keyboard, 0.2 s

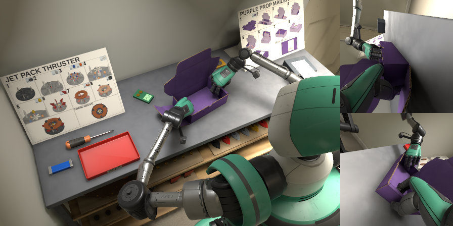R 236 1006 907, -12 99 12, -80 -3 -60, 5, tips 15 34 125, 23 54 125, 6 54 124, -11 44 55, -22 42 51. L 54 1013 801, -30 73 62, -88 4 -48, 0, tips 13 -41 123, 21 -53 124, 6 -52 125, -10 -43 56, -22 -42 51. Base. Camera 1035, 1 79 61, 100 -1 0

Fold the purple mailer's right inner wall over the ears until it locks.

R> x5 thumb 0 -4 1 index 0 1 0 middle 0 1 1 ring 0 -1 1
